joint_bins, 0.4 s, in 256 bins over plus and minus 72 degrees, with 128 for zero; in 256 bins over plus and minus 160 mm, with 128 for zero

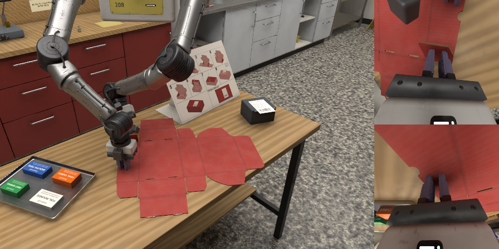R joints 59 4 -114 62 71 -55 -105, 470 2 15, 0 0 -100, 8 100 0, 13. L joints 55 -4 -127 90 32 -97 127, 321 -21 57, 51 34 -79, 21 -94 -27, 13. Torso joints 529. Base. Camera 1319 316 740, -84 -8 -53, -10 100 0

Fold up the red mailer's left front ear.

128 128 128 128 128 128 128 36 131 131 137 144 138 124 129 108 129 128 128 128
